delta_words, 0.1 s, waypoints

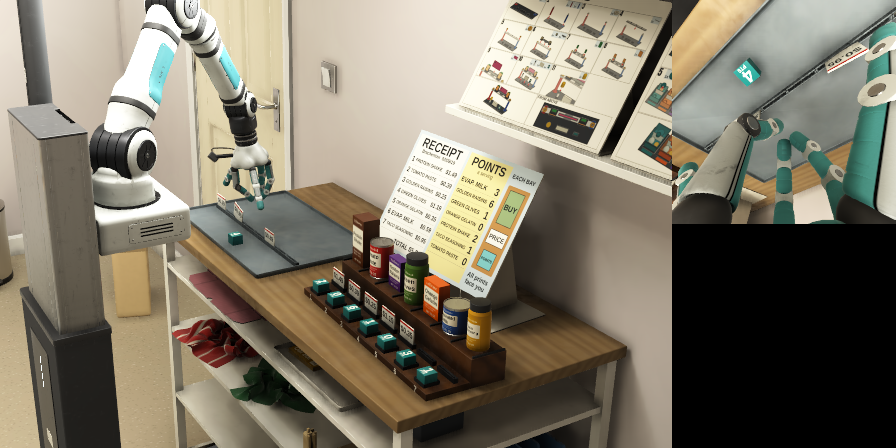R -212 878 2483, 13 99 6, 87 -14 48, 14, tips 0 -15 146, 112 -36 129, 9 12 146, -9 12 146, -113 -37 129. Base. Camera 1003, 0 36 93, 100 0 0

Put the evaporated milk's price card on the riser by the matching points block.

R left 59 down 15 away 103 tipleft 1 open 1t500500500i500499500m501501501r499501501l500500501 B500500500
